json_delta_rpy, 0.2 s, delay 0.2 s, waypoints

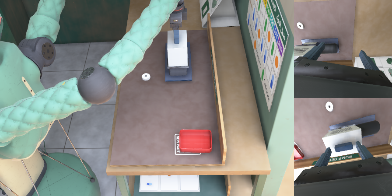R 673 421 220, 1 0 -100, -26 96 0, 78. L 534 619 237, 0 0 -100, 0 100 0, 110. Camera 1005 -724 1125, -27 62 -73, 95 31 -9

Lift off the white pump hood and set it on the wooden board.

{"right": {"position": {"x": -0.4, "y": -0.4, "z": -7.8}, "rotation": {"roll": 0.4, "pitch": 0.4, "yaw": -0.7}}, "left": {"position": {"x": 0.0, "y": -0.3, "z": 0.1}, "rotation": {"roll": 0.1, "pitch": -0.1, "yaw": 0.0}}}
